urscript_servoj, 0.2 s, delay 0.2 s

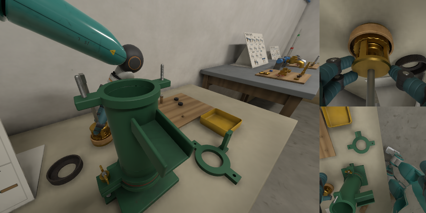R joints 98 72 -54 117 -66 105 44, 362 -197 384, 0 1 -100, -88 -48 0, 126, tips 0 -75 146, 12 74 147, -12 74 147. L joints 92 28 -104 65 -90 90 -111, 498 201 67, -15 52 -84, -97 -24 2, 44, tips 0 31 145, 12 -33 147, -12 -29 145. Torso joints 481. Base. Head 0 30. Camera 199 0 310, 87 0 -50, 0 -100 0
servoj([1.7072, 1.2534, -0.9487, 2.0396, -1.1603, 1.8266, 0.7605]) # right
rq_move(0) # right
set_thumb([0.000, -0.075, 0.146]) # right
set_index([0.012, 0.074, 0.147]) # right
set_middle([-0.012, 0.074, 0.147]) # right
servoj([1.6108, 0.4969, -1.8180, 1.1326, -1.5637, 1.5769, -1.9350]) # left
rq_move(166) # left
set_thumb([0.000, 0.031, 0.145]) # left
set_index([0.012, -0.033, 0.147]) # left
set_middle([-0.012, -0.029, 0.145]) # left
set_torso([0.481])
set_base([0.000, 0.000, 0.0000])
set_head([-0.0015, 0.5247])

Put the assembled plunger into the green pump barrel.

servoj([1.7062, 1.2522, -0.9499, 2.0366, -1.1619, 1.8266, 0.7581]) # right
set_thumb([0.000, -0.074, 0.146]) # right
set_middle([-0.012, 0.074, 0.146]) # right
servoj([1.6028, 0.4894, -1.8190, 1.1217, -1.5688, 1.5677, -1.9332]) # left
rq_move(196) # left
set_thumb([0.000, -0.001, 0.132]) # left
set_index([0.012, -0.003, 0.138]) # left
set_middle([-0.012, -0.006, 0.139]) # left
set_base([0.000, 0.000, -0.0001])
